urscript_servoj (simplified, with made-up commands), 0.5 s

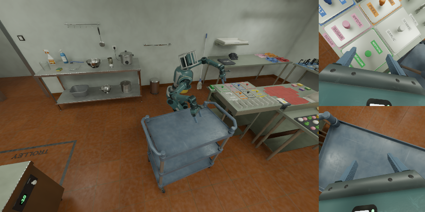R joints 94 121 -65 73 -90 87 -20, 154 -778 1033, 45 -24 -86, -49 -87 0, 88. L joints 114 17 -106 74 -79 62 27, 609 18 1027, 43 -24 -87, -50 -87 -1, 88. Torso joints 310. Base. Camera -141 -1651 1882, -7 76 -64, 99 11 3
right: servoj([1.6383, 2.1106, -1.1383, 1.2710, -1.5671, 1.5255, -0.3417])
right: rq_move(52)
left: servoj([1.9960, 0.2901, -1.8442, 1.2885, -1.3738, 1.0898, 0.4765])
left: rq_move(52)
set_torso([0.310])
set_base([0.000, 0.000, 0.0000])

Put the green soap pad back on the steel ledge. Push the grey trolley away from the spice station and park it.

right: servoj([1.6388, 2.1090, -1.1407, 1.2659, -1.5661, 1.5244, -0.3444])
left: servoj([1.9967, 0.2881, -1.8443, 1.2881, -1.3739, 1.0905, 0.4778])
set_base([-0.002, -0.013, -0.0556])
